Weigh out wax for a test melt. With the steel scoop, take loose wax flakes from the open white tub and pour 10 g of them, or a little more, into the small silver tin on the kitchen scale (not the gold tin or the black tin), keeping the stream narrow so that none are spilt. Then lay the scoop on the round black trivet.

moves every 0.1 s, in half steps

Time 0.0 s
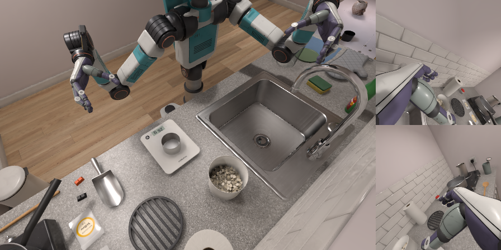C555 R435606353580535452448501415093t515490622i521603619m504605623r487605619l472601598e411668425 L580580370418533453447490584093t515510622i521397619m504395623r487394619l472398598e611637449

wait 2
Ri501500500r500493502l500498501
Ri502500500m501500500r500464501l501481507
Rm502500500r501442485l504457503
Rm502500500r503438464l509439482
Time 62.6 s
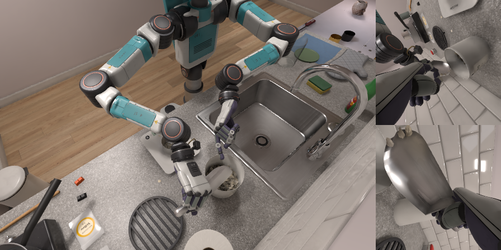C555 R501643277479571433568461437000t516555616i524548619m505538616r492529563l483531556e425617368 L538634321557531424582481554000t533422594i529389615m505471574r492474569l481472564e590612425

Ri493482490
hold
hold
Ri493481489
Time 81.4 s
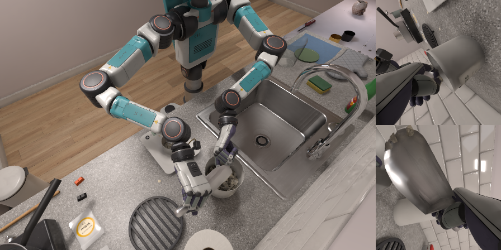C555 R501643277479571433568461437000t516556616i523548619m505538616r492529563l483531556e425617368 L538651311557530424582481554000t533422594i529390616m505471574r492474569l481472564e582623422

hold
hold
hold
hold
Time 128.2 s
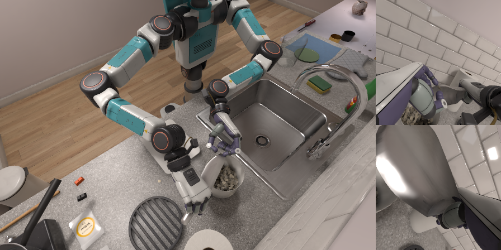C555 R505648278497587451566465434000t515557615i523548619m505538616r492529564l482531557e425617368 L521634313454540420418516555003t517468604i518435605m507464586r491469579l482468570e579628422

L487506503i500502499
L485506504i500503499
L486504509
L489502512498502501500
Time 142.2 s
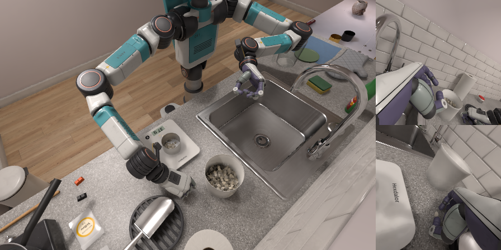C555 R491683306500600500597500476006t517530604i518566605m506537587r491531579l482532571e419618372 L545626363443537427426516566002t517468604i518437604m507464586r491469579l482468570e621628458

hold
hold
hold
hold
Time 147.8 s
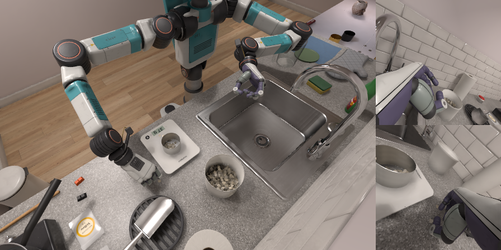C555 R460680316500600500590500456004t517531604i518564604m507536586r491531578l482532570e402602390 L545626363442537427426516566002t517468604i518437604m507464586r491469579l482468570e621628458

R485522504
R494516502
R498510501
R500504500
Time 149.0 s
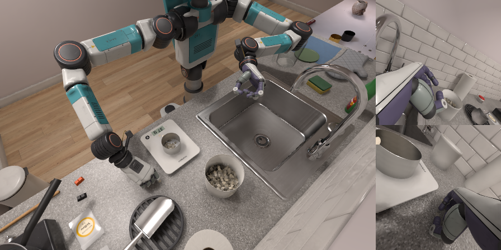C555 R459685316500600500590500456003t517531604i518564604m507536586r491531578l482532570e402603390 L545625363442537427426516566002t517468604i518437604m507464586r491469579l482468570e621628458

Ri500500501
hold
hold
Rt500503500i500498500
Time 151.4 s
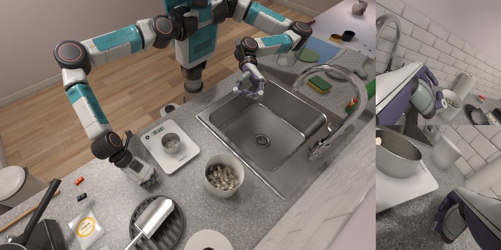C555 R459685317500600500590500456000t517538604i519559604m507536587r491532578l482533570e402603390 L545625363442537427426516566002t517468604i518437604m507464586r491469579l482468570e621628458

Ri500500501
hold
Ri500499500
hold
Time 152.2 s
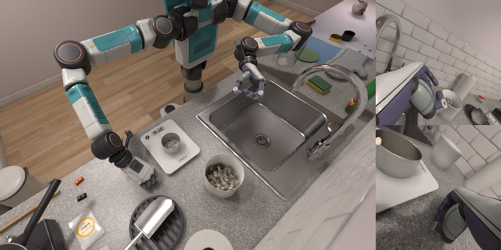C555 R459685317500600500590500456000t517538604i519557604m507536587r491532578l482533570e402603390 L545625363443537427426516566002t517468604i518437604m507464586r491469579l482468570e621628458

hold
hold
Ri499501501
hold
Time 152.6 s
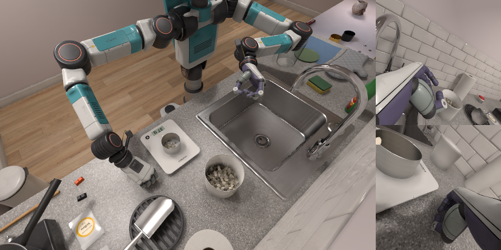C555 R459685317500600500590500456000t517538604i519557604m507536587r491532578l482533570e402603390 L545625363443537427426516566002t517468604i518437604m507464586r491469579l482468570e621628458

hold
hold
hold
hold
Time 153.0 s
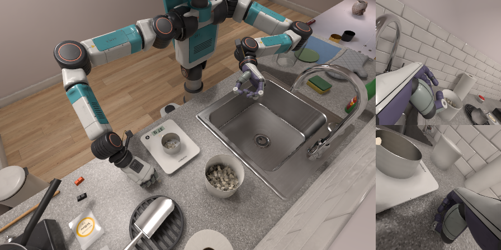C555 R459685317500600500590500456000t517538604i519557604m507536587r491532578l482533570e402603390 L545625363443537427426516566002t517468604i518437604m507464586r491469579l482468570e621628458

hold
Ri499502500
hold
hold
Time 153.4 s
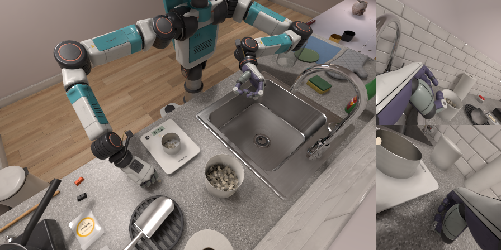C555 R459685317500600500590500456000t517538604i519558604m507536587r491532578l482533570e402603390 L545626363443537427426516566002t517468604i518437604m507464586r491469579l482468570e621628458

Ri500501500
hold
Ri500500501
hold
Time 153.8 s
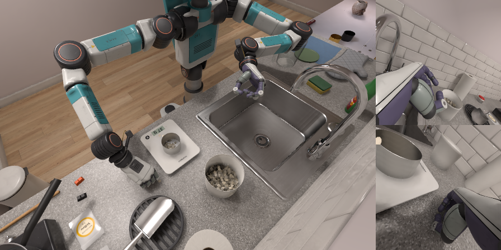C555 R459685317500600500590500456000t517538604i519559603m507536587r491532578l482533570e402603390 L545625363443537427426516566002t517468604i518437604m507464586r491469579l482468570e621628458

hold
hold
hold
Ri499500501
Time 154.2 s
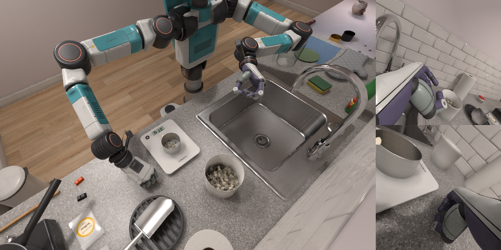C555 R459685317500600500590500456000t517538604i519558604m507536587r491532578l482533570e402603390 L545625363443537427426516566002t517468604i518437604m507464586r491469579l482468570e621628458

hold
R498498501
R498494501
R500492500
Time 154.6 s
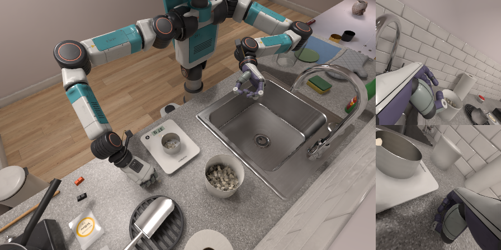C555 R459685317500600500590500456000t517538604i519558604m507536587r491532578l482533570e402603390 L545626363443537427426516566002t517468604i518437604m507464586r491469579l482468570e621628458

R500488500
R500486500i500500499
R500484500
R500482500
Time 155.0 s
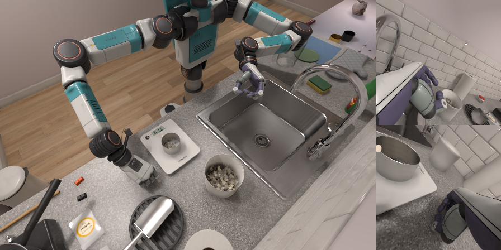C555 R459682317500600500590500456000t517538604i519558604m507536587r491532578l482533570e401602391 L545625363443537427426516566002t517468604i518437604m507464586r491469579l482468570e621628458

R501482502
hold
R500496500
hold
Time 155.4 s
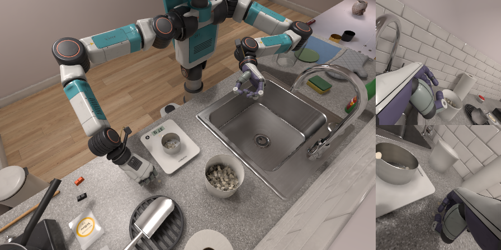C555 R459680317500600500590500456000t517538604i519558604m507536587r491532578l482533570e401601391 L545625363442537427426516566002t517468604i518437604m507464586r491469579l482468570e621628458

hold
R503504500t500498500i499502501
R507508499t500495501i499504501
R504512499
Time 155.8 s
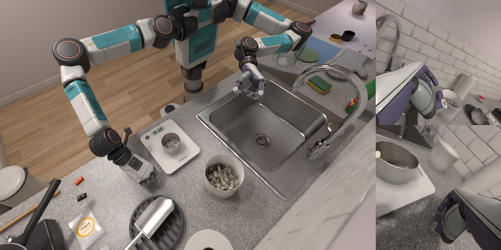C555 R460681317500600500590500456000t517536604i519560604m507536587r491532578l482533570e401602391 L545625363443537427426516566002t517468604i518437604m507464586r491469579l482468570e621628458

R500516500t501497500
R498516501t500499499i500501500
R501514502t500500499
R501510502
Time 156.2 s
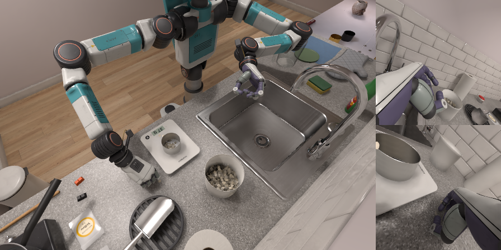C555 R460684316500600500590500456001t518533604i518562605m507536587r491532578l482533570e402603389 L545625363443537427426516566002t517468604i518437604m507464586r491469579l482468570e621628458

R500508500
hold
hold
Rt500501500i500499500
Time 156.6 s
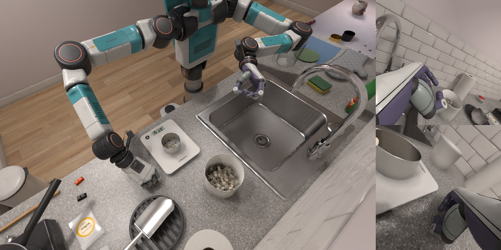C555 R460685316500600500590500456000t517534604i519562604m507536587r491532578l482533570e402603389 L545625363443537427426516566002t517468604i518437604m507464586r491469579l482468570e621628458

Rt500505500i500496499
hold
Ri500496500
Rt500502500i500496500
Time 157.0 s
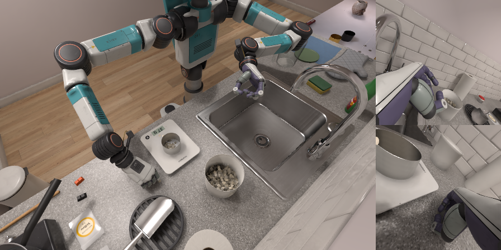C555 R460685316500600500590500456000t517538604i519558603m507536587r491532578l482533570e402603389 L545626363443537427426516566002t517468604i518437604m507464586r491469579l482468570e621628458

Ri500496499
Rt500502500i501496499
Rt500503500i501495499
Rt500504500
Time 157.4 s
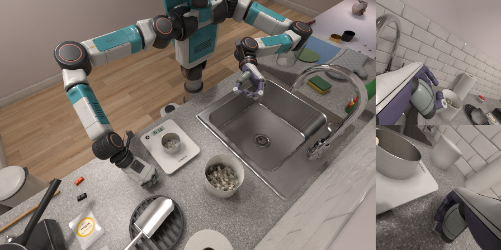C555 R460685316500600500590500456000t517539604i520555603m507536587r491532578l482533570e402603389 L545626363443537427426516566002t517468604i518437604m507464586r491469579l482468570e621628458

Ri500496499
hold
Rt500503499
hold
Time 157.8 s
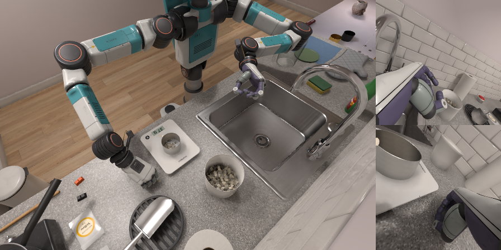C555 R460685316500600500590500456000t517541605i520552603m507536587r491532578l482533570e402603389 L545625363442537427426516566002t517468604i518437604m507464586r491469579l482468570e621628458

hold
hold
Rt501503500
hold
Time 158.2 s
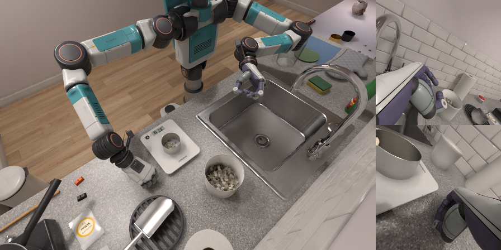C555 R460685316500600500590500456000t517541605i520552603m507536587r491532578l482533570e402603389 L545625363442537427426516566002t517468604i518437604m507464586r491469579l482468570e621628458

hold
Rt500499499i500498499
Rt501502497i501496497m500499497r500499497l501499499
Rt501503497m500498496r500499496l501499496
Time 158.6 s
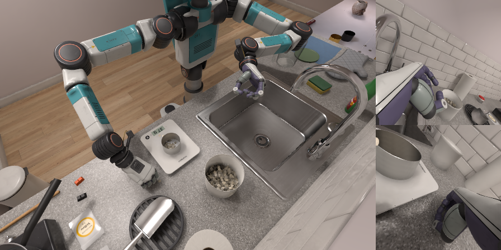C555 R460685316500600500590500456000t517540604i520551603m507536587r491531578l482532570e402603389 L545626363443537427426516566002t517468604i518437604m507464586r491469579l482468570e621628458

Ri501496497m500498496r500499496l502499496
Rm500498496r500499496l502499496
Rm500498496r500499496l502500496
Rm500498496r500499496l501499496
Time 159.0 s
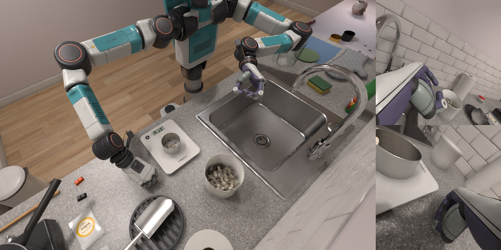C555 R460685316500600500590500456000t517540604i520551602m507533581r492530573l483531565e402603389 L545625363443537427426516566002t517468604i518437604m507464586r491469579l482468570e621628458

Rm500499496r500499496l501499496
Rm500499496r500499496l500500497
Rm500499496r500499496
Rm500500497r500499496l500501499
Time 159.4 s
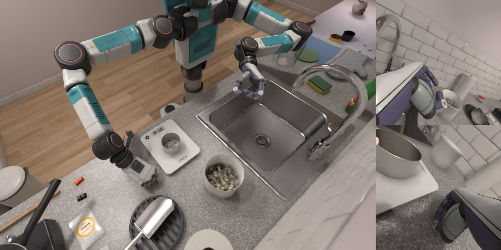C555 R460685316500600500590500456000t517540604i520551602m507532577r492529569l483531560e402603389 L545625363443537427426516566002t517468604i518437604m507464586r491469579l482468570e621628458

Rm500500497l500500499
Rr500500497
Rm500501498l501500500
hold
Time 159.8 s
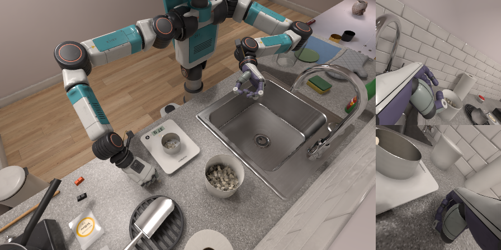C555 R460685316500600500590500456000t517540604i520551602m507532574r492528567l483531559e402603389 L545625363443537427426516566002t517468604i518437604m507464586r491469579l482468570e621628458

Rr500501498
R498496501t500501500i500499500m500500501r500501499l500500502
R498490501t499491505i498512505m500501506r500500503l500501506
R498480504t498478506i496525508m500502511r499501507l500500507
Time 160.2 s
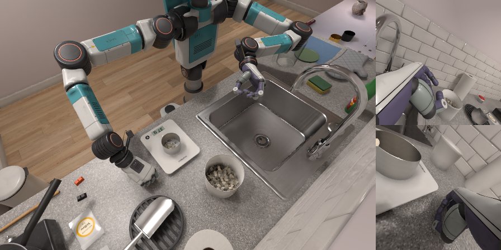C555 R460685316500600500590500456000t517540604i520551602m507533573r492529567l483531559e402603389 L545626363443537427426516566002t517468604i518437604m507464586r491469579l482468570e621628458

R497468505t497475505i495529507m499502511r499501505l499501507
R493460511500498500500i497521504m499503508r499501503
R490458522t499491500r500501503
R489456533500496500500m500501502r500501503l500501502
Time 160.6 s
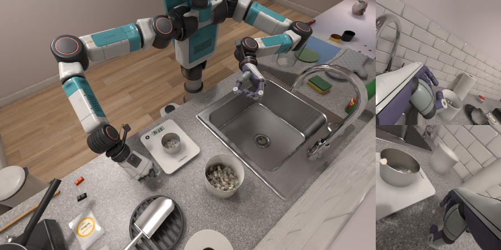C555 R459678318500600500590500456028t514515610i516580610m506536585r491530574l482531566e400599394 L545626363442537427426516566002t517468604i518437604m507464586r491469579l482468570e621628458

R485458544500494500500t501498499r500501503l500501502
R484460550500492500500r500501503l501501504
R484462553502492499500
R487468553502492499500r500500501l500500501
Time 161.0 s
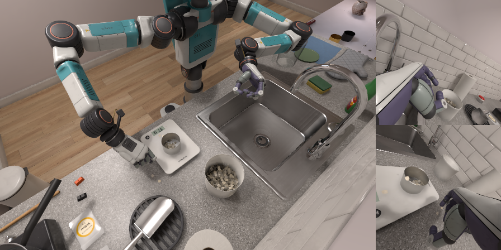C555 R455669328499600499592500461031t515513609i516582611m506536587r491531578l482532569e396592403 L545625363442537427426516566002t517468604i518437604m507464586r491469579l482468570e621628458

R491474549500492500500l500500501
R499482545500494500500
R506488545502494499500
R510492544502494499500
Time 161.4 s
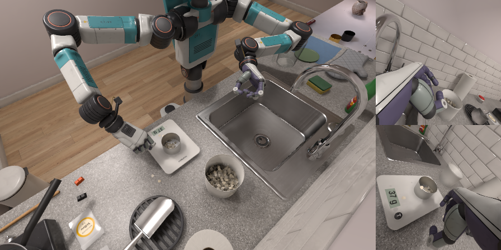C555 R454663340500600500594500466031t515513609i516582611m506536587r491531579l482532570e393588412 L545626363442537427426516566002t517468604i518437604m507464586r491469579l482468570e621628458

R510494544500494500500
R510496544500494500500
R511496541
R511498538502496499500
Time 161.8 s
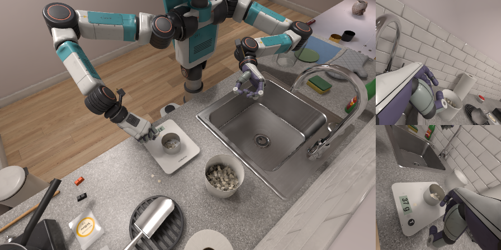C555 R457662350500600499595500470031t515513609i516582611m506536587r491531579l482532570e392585417 L545625363442537427426516566002t517468604i518437604m507464586r491469579l482468570e621628458

R510498536500494500500
R507498528500496500500
R505498519
R502498512
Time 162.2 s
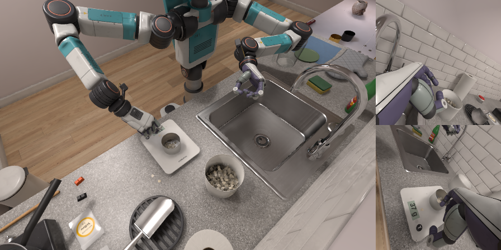C555 R459662355500600499596500472031t515513609i516582611m506536587r491531579l482532570e392583421 L545625363442537427426516566002t517468604i518437604m507464586r491469579l482468570e621628458

R500500506500498500500
hold
hold
hold
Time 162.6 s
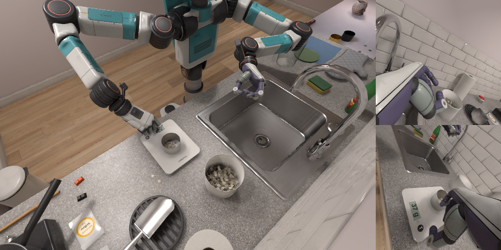C555 R459662356500600499596500473031t515513609i516582611m506536587r491531579l482532570e392584421 L545626363442537427426516566002t517468604i518437604m507464586r491469579l482468570e621628458

Rt499497505i499504504
R498500501500502500500t500494510i500507510
R498500504500504500500t500491512i500507511
R497502505500506500500t500490508i501507506
